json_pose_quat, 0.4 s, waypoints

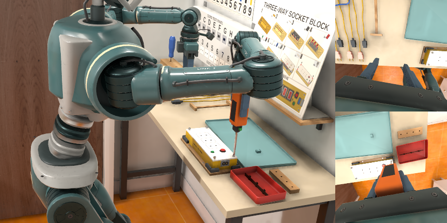R 443 -73 206, 1 0 -100, 6 -100 0, 42. L 443 343 192, 1 0 -100, -17 -98 0, 66. Base. Camera -215 -1203 732, 33 86 -39, 94 -33 6
{"right": {"position": [0.443, -0.073, 0.206], "rotation": [0.002, 1.000, 0.030, 0.003], "gripper": 0.042}, "left": {"position": [0.443, 0.343, 0.192], "rotation": [0.000, 0.996, -0.088, 0.005], "gripper": 0.066}, "base": [0.000, 0.000, 0.000]}

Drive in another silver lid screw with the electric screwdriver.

{"right": {"position": [0.439, -0.073, 0.222], "rotation": [0.002, 0.999, 0.039, 0.003], "gripper": 0.029}}
